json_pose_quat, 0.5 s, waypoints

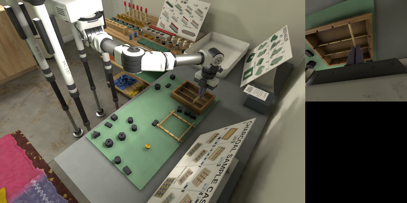R 837 147 875, -1 -9 -100, 99 -16 0, 2. Base. Camera 995 -563 1526, -38 58 -72, 82 56 2
{"arm": {"position": [0.837, 0.147, 0.875], "rotation": [0.029, 0.760, 0.649, -0.033], "gripper": 0.002}, "base": [0.000, 0.000, 0.000]}

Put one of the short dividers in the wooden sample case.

{"arm": {"position": [0.837, 0.148, 0.869], "rotation": [0.029, 0.760, 0.649, -0.035], "gripper": 0.000}}
